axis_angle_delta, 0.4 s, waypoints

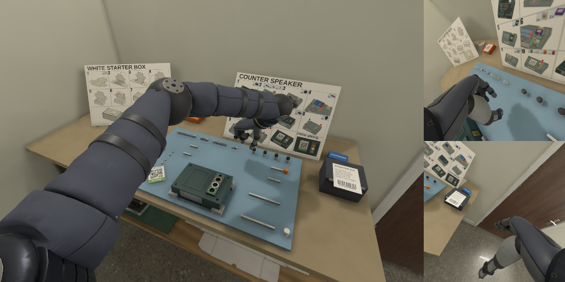R 500 -305 311, 0 0 -100, 100 0 0, 96, tips 15 -12 123, 21 106 124, 4 106 125, -13 107 122, -28 104 102. L 685 255 107, -1 0 -100, -33 -95 0, 16, tips 15 -25 124, 15 -68 126, 6 -43 74, -10 -40 65, -21 -39 59. Base. Head 33 37. Camera 123 47 558, 67 43 -60, 54 -84 0

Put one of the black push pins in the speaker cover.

right position: 0.0 0.0 0.0
left position: 5.8 -0.4 -1.7; rotation: 0.01 -0.05 -1.00 10.4; gripper: 0.5; thumb: 0.1 -0.9 -0.2; index: 0.1 1.0 -0.3; middle: 0.0 0.0 -0.1; ring: 0.0 -0.1 0.0; little: 0.0 0.0 -0.1
base: 0.0 0.0 0.0
head: -0.1 0.0
